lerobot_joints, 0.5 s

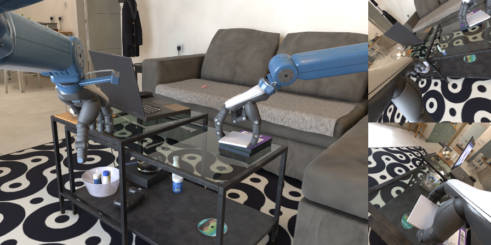R joints 10 58 -37 108 33 -46 33, 625 -373 547, 0 0 -100, 98 21 0, 95, tips 22 9 177, 34 126 178, 9 126 178, -15 61 80, -31 60 73. L joints 60 37 -80 86 70 -42 -5, 780 98 613, 0 0 -100, -61 79 -1, 136, tips 22 40 161, 30 -172 161, 6 -172 162, -18 -173 156, -40 -168 130. Torso joints 247. Camera 85 573 934, 61 -74 -30, -77 -64 2
{"right_j1.pos": 10.4, "right_j2.pos": 58.4, "right_j3.pos": -37.3, "right_j4.pos": 108.4, "right_j5.pos": 32.7, "right_j6.pos": -46.3, "right_j7.pos": 32.9, "right_grip.pos": 70, "right_thumb_x.pos": 21.6, "right_thumb_y.pos": 8.9, "right_thumb_z.pos": 176.6, "right_index_x.pos": 33.6, "right_index_y.pos": 125.7, "right_index_z.pos": 177.9, "right_middle_x.pos": 9.1, "right_middle_y.pos": 125.7, "right_middle_z.pos": 177.9, "right_ring_x.pos": -14.7, "right_ring_y.pos": 61.2, "right_ring_z.pos": 79.5, "right_little_x.pos": -31.4, "right_little_y.pos": 59.9, "right_little_z.pos": 72.7, "left_j1.pos": 59.6, "left_j2.pos": 37.0, "left_j3.pos": -80.4, "left_j4.pos": 85.6, "left_j5.pos": 69.5, "left_j6.pos": -41.8, "left_j7.pos": -5.2, "left_grip.pos": 100, "left_thumb_x.pos": 21.8, "left_thumb_y.pos": 40.0, "left_thumb_z.pos": 161.3, "left_index_x.pos": 30.1, "left_index_y.pos": -172.1, "left_index_z.pos": 160.8, "left_middle_x.pos": 5.9, "left_middle_y.pos": -172.1, "left_middle_z.pos": 161.6, "left_ring_x.pos": -17.8, "left_ring_y.pos": -172.8, "left_ring_z.pos": 156.4, "left_little_x.pos": -40.5, "left_little_y.pos": -167.9, "left_little_z.pos": 129.5, "t1.pos": 247.1}

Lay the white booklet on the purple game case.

{"right_j1.pos": 10.1, "right_j2.pos": 60.0, "right_j3.pos": -33.7, "right_j4.pos": 99.6, "right_j5.pos": 33.2, "right_j6.pos": -44.0, "right_j7.pos": 37.8, "right_grip.pos": 59, "right_thumb_x.pos": 21.3, "right_thumb_y.pos": 20.2, "right_thumb_z.pos": 176.6, "right_index_x.pos": 33.3, "right_index_y.pos": 120.7, "right_index_z.pos": 178.1, "right_middle_x.pos": 8.9, "right_middle_y.pos": 119.5, "right_middle_z.pos": 176.9, "right_ring_x.pos": -15.1, "right_ring_y.pos": 61.7, "right_ring_z.pos": 79.1, "right_little_x.pos": -30.8, "right_little_y.pos": 59.8, "right_little_z.pos": 72.7, "left_j1.pos": 59.6, "left_j2.pos": 37.0, "left_j3.pos": -80.4, "left_j4.pos": 85.7, "left_j5.pos": 69.5, "left_j6.pos": -41.9, "left_j7.pos": -5.2, "left_grip.pos": 100, "left_thumb_x.pos": 21.8, "left_thumb_y.pos": 39.9, "left_thumb_z.pos": 161.3, "left_index_x.pos": 30.1, "left_index_y.pos": -171.5, "left_index_z.pos": 161.1, "left_middle_x.pos": 5.9, "left_middle_y.pos": -172.8, "left_middle_z.pos": 162.0, "left_ring_x.pos": -17.8, "left_ring_y.pos": -172.8, "left_ring_z.pos": 156.3, "left_little_x.pos": -40.4, "left_little_y.pos": -168.7, "left_little_z.pos": 129.0, "t1.pos": 246.9}
